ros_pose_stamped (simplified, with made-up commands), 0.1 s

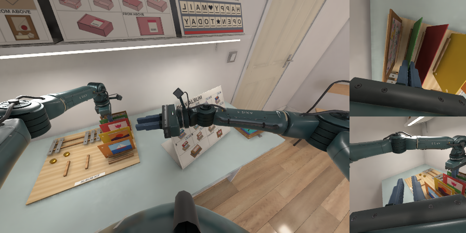R 382 134 304, -16 98 -10, 99 16 0, 20. L 613 418 100, 4 2 -100, -88 -47 -5, 4. Base. Head 4 39. Camera 115 6 558, 78 5 -63, 7 -100 0
right_pose: {position: {x: 0.3825, y: 0.1336, z: 0.3039}, orientation: {x: -0.482, y: -0.566, z: -0.434, w: 0.510}}
right_gripper: {position: 0.0195}
left_pose: {position: {x: 0.6127, y: 0.4183, z: 0.1005}, orientation: {x: -0.856, y: 0.516, z: -0.013, w: 0.022}}
left_gripper: {position: 0.0036}
base: {forward: 0.0000, left: 0.0000, turn_left: 0.000}
head: {pan: 0.068, tilt: 0.681}

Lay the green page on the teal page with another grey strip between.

right_pose: {position: {x: 0.3859, y: 0.1322, z: 0.3052}, orientation: {x: -0.482, y: -0.565, z: -0.434, w: 0.510}}
left_pose: {position: {x: 0.6090, y: 0.4276, z: 0.1163}, orientation: {x: -0.856, y: 0.517, z: -0.015, w: 0.026}}
left_gripper: {position: 0.0000}
base: {forward: 0.0001, left: -0.0002, turn_left: 0.000}
head: {pan: 0.068, tilt: 0.678}
